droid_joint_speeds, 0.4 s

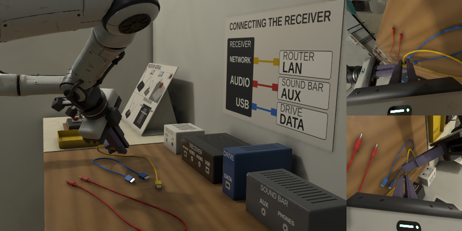R joints 102 10 -120 103 -137 46 -1, 536 85 81, 59 38 -71, 60 38 70, 7. L joints 60 40 -60 68 121 -80 -25, 518 119 79, -14 -81 -56, 59 38 -71, 15. Torso joints 309. Camera 80 -775 338, 58 80 -18, 81 -58 0

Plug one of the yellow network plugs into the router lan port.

[0.00, 0.00, 0.00, 0.00, 0.00, 0.00, 0.00, 1.00, 0.00, 0.00, 0.00, 0.00, 0.00, 0.00, 0.00, 1.00, 0.000]
